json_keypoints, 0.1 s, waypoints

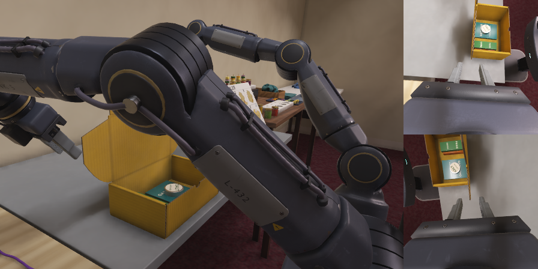R 586 -200 248, 0 34 -94, 100 -2 0, 40. L 592 222 199, -1 -64 -77, -100 2 0, 40. Base. Camera 108 554 396, 46 -85 -28, -87 -49 5
{"right": {"points": [585.1, -240.6, 360.5, 555.7, -199.1, 247.7, 615.3, -200.3, 247.5]}, "left": {"points": [593.9, 299.4, 290.9, 562.3, 222.7, 199.1, 622.5, 221.7, 199.0]}, "base": [0.0, 0.0, 0.000]}

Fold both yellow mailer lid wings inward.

{"right": {"points": [584.1, -238.8, 356.5, 554.7, -197.4, 243.7, 614.4, -198.6, 243.5]}, "left": {"points": [593.0, 296.6, 289.0, 561.5, 219.9, 197.2, 621.7, 219.1, 197.0]}}
